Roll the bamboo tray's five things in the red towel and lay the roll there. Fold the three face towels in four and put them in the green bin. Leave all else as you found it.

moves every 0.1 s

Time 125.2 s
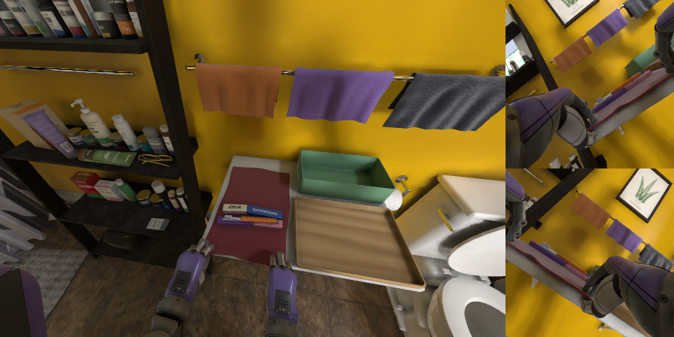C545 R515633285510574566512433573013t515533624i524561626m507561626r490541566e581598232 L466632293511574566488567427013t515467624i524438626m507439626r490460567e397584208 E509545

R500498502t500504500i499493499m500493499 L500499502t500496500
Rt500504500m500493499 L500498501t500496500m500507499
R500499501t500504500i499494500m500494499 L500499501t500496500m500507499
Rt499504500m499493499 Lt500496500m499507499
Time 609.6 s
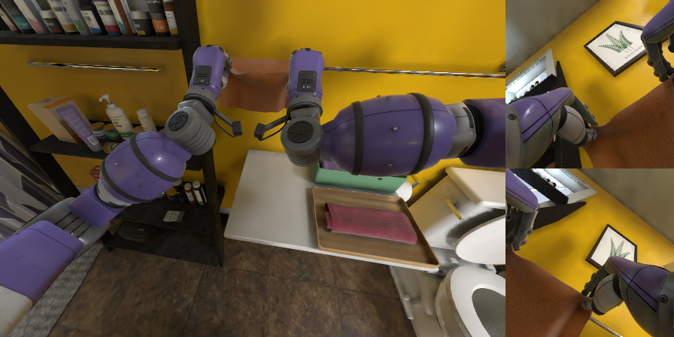C544 R527530363514525596504403525002t515536625i524552626m506553624r490543555e587523284 L484530370514525596496597475001t514463624i523448626m505447625r490457556e416575284 E509545

R499504485489500502500 L498505485490500502500
R500508486489500501500i498489496 L499508485489500502500i498511496
R500511486490500501500 L500511486489500502500
R501515487490500502500 L500515487490500501500
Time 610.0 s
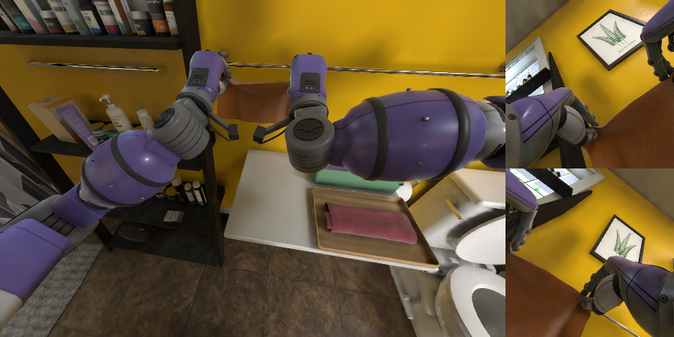C544 R527535357513540591506408539002t516535625i525551626m506553624r490543555e590522282 L483534363513540591494592461000t515464624i524449626m505448625r490457556e413572284 E509545

R502519489491500502500t501522492e503504498 L501519489491500501500
R502523491492501501500e503504499 L502523491491500501500e496501496
R503526492492500501500i496490496e504506498 L502525492492500501500
R503526492492500501500e504508498 L502525492492500501500
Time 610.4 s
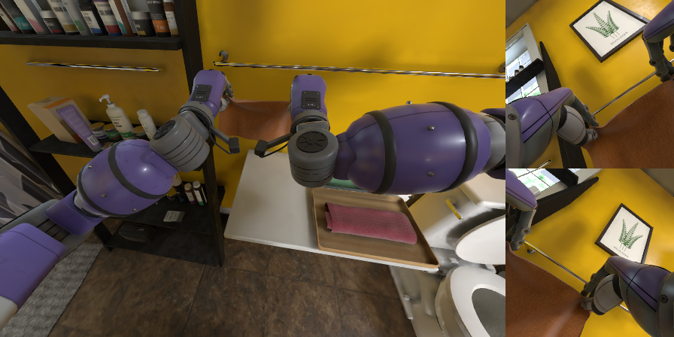C544 R528545353512550585507414550002t515535625i524551626m506553624r490543555e592524281 L484545359513550585493586450000t515464625i525449626m505448625r490457556e411573282 E509545

R503527492492500501500e502510499 L503528492492500502500
R503527492492500501500t502522492m500493497e504510498 L502527492492500502500
R503527491492500501500e503510498 L502527492493500501500
R502527491493500501500e501510499 L502527491493500501500
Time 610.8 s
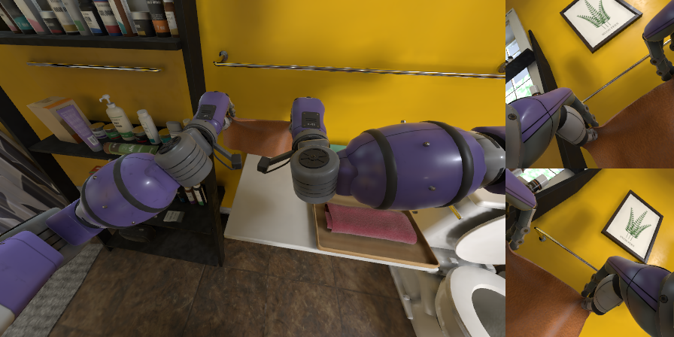C544 R529557349512560579509420559002t515535625i523551626m507552624r490543555e593528280 L485557356512560579491580441000t515464625i524449626m505448624r490457556e410575279 E509545

R502528491494500501500m499493497e502512499 L502529491494500501500
R503528491495500501500e503513498 L502527491495500501500
R503529491495500501500e502513498 L502529491495500501500
R502528491496500500500e500513499 L502528491495500500500
